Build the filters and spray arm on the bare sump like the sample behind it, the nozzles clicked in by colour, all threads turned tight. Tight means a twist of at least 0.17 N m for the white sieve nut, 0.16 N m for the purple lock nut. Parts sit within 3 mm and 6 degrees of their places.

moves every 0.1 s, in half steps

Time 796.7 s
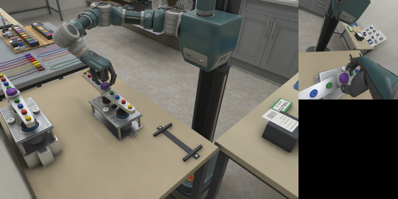C537 R452618439501600499600499498042t515518624i523575626m506576626r490540566l478540559e444574515

R504498499501382502500e507476403
R503500498501382502500e517444412
R502498499500382503500e529410424
R501498502500382503500e534410440
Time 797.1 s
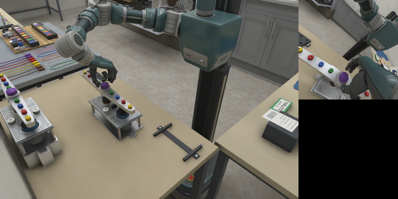C537 R453618439501600499568500573042t515518624i523575626m506576626r490540566l478540559e447564497

R502504503501400502500e526440459
R501518502501430502500
R500522500501462502500
R500514500500484500500
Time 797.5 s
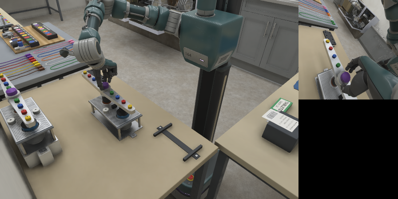C537 R452621439500600500521500598042t515518624i523575626m506576626r490540566l478540559e450557492

hold
hold
hold
hold
R503498500500504500500t500504500i500495500m501496500
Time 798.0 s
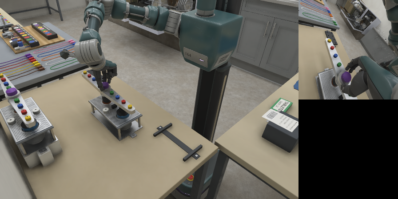C537 R452621439500600500519500598042t515518624i523575626m506576626r490540566l478540559e450557491

R503498500500506500500t500509500i500494500m501494500
R503498500501510502500t500505500i500494500m501494500e502498499
R503500500501520502500t500505500i500493500m500494500
R503500500500554500500t500503499i500497499m500497499e496504508
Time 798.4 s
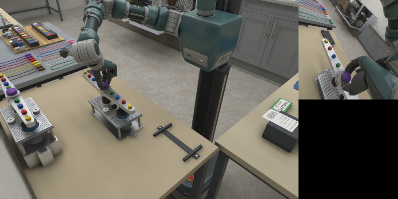C537 R452621439500600501531499595029t515524625i524569626m507569626r490540566l478540559e450557491

R503500500498588501500t502519495i499490497m499490496r500500498l501500499
R500500500500606503500t504535487i498483494m499484493r500500497l501500497e488510540
R503498500500610500500t506541482i497479493m499480491
R503498500500612500500t507540481i497479492r500500497e490506567
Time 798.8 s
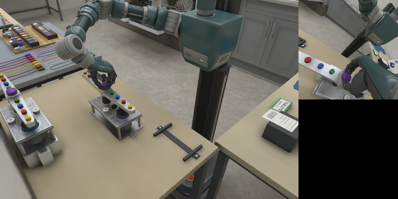C537 R452622439500600500588500548025t513527624i524567625m506567625r490540563l479540556e448559499

R504498502500612500500i497478492m499479491r500500497l500500498e488518584
R504498502500610500500t507537484i498479493m499481492l500500498
R504498502500610500500t506533486i498481494m499483493r500500497l500500498e494532605
R504498502500610503500t505529489i498484495m500486494l500501498
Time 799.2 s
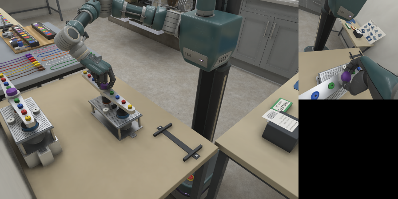C537 R452622439500600501596500471025t514527624i524567625m506567625r490540560l479540554e446563517

R505498503500610503500t505525491i497486496m500488495r500501497l500501498e514506604
R507498502498610501500t505522493i498488497m500489496l500501498
R506498501498610501500t505520494m500490497l500501498e527486586
R506498501498600501500t505519495i499489497r499501498
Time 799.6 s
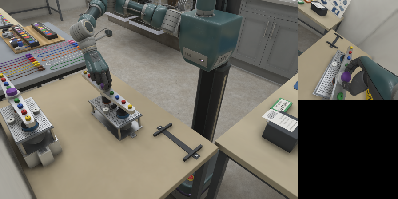C537 R452621440500600500548500412026t514527624i524568625m506568625r490541557l478541552e450562537

R506498501500588500500t504518495m500491497l500501499e526470546
R506498501501580502500t504520494m499490496
R506498501500574503500t505523493i498488497m499489496r500502499
R506498501500570503500t507526491i497486496m499486495e512480508
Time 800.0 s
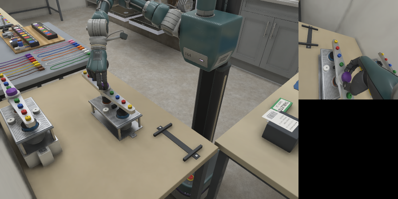C537 R453621440500600500494500400025t512527624i525566625m506568625r490543556l478542551e455555544

R504498499501572502500t509528490i497486496m500485494e498506504
R503500500501576502500e489520493
R503500500501582502500t511526491e483522478
R502500499501590502500t511524492i497488496e474526457
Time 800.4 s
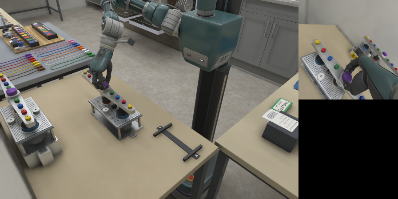C537 R453621439500600500444500417024t510528623i525565625m507570626r490543556l478542551e453557542

R500500500501602502500t512523493i497489497m498485495
R498500501501610502500t514521494i497490497m498487496
R497498505503614500500t509519494i497494498m498487496
R496500511503616500500t499510497i498497499m499488496e497466384
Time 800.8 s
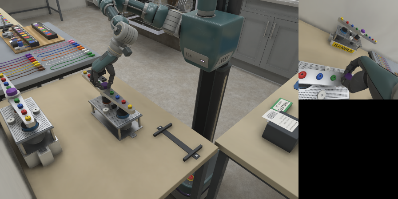C537 R453621437500600498402500478013t525536622i523561624m507569626r490543556l478542551e449555524

R499500511503616500500t494505499i499499500m499490497e507462384
R503500513506594501500t492506499i499497500m499489497e511472407
R506500513506552501500t494508498i500497499m499490497
R506502513504518499500t495509497i500497499m499491497
